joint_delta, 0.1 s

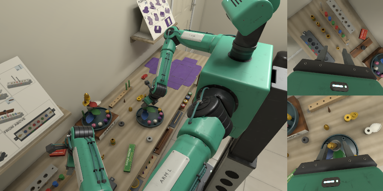R joints 83 20 -125 117 37 -77 -53, 486 -82 115, 49 -11 -87, -21 -98 0, 50. L joints 51 83 -64 117 55 -75 -100, 514 515 254, 33 27 -90, 65 -76 1, 51. Torso joints 783. Base. Camera 72 670 975, 37 -64 -67, -87 -49 0

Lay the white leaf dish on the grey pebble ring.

R515507512547517463520500 B500500500
